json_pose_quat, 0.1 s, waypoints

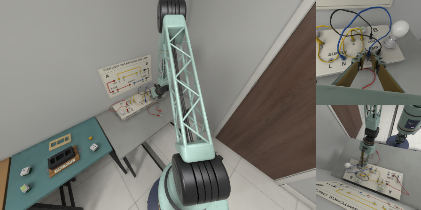R 782 -411 869, 62 -17 -77, -29 -96 -3, 26. Base. Camera 43 157 1631, 55 -47 -69, -65 -76 0
{"arm": {"position": [0.782, -0.411, 0.869], "rotation": [0.037, 0.929, -0.143, 0.339], "gripper": 0.026}, "base": [0.000, 0.000, 0.000]}

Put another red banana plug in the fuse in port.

{"arm": {"position": [0.763, -0.403, 0.889], "rotation": [0.035, 0.926, -0.143, 0.346]}, "base": [0.000, 0.001, 0.000]}
